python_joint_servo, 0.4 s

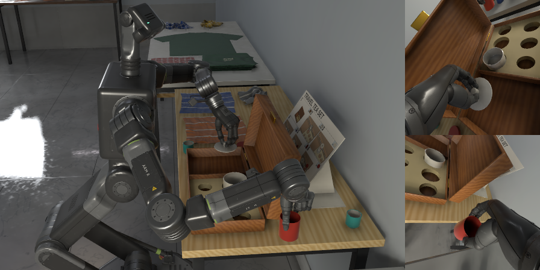R joints 41 63 -17 86 96 -88 -52, 465 -414 136, 0 -1 -100, 49 87 -1, 49, tips 15 13 125, 24 76 125, 7 78 125, -10 43 56, -22 42 51. L joints 77 47 -78 139 55 -73 49, 344 64 127, 0 0 -100, -72 70 0, 9, tips 14 -34 124, 24 -58 125, 6 -57 126, -10 -43 56, -22 -42 51. Torso joints 249. Base. Camera 169 -1334 870, 6 89 -45, 100 -7 -1
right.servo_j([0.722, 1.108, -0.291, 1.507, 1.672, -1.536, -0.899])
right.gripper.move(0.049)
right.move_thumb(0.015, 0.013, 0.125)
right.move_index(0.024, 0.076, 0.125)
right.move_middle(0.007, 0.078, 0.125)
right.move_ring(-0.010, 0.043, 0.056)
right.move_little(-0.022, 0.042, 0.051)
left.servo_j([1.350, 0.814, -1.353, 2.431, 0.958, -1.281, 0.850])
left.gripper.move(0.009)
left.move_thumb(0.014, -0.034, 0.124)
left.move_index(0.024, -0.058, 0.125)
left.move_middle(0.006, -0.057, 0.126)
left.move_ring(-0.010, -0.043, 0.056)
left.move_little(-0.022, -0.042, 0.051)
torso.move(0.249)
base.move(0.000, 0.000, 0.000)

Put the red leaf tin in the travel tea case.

right.servo_j([0.419, 1.277, -0.116, 1.703, 1.776, -1.384, -0.801])
right.gripper.move(0.034)
right.move_thumb(0.015, 0.032, 0.122)
right.move_index(0.023, 0.068, 0.124)
right.move_middle(0.006, 0.069, 0.123)
right.move_ring(-0.010, 0.042, 0.056)
right.move_little(-0.021, 0.041, 0.052)
left.servo_j([1.361, 0.558, -1.380, 2.321, 0.916, -1.337, 0.884])
left.gripper.move(0.000)
left.move_thumb(0.015, -0.050, 0.118)
left.move_index(0.022, -0.051, 0.122)
left.move_middle(0.005, -0.049, 0.122)
left.move_ring(-0.011, -0.043, 0.056)
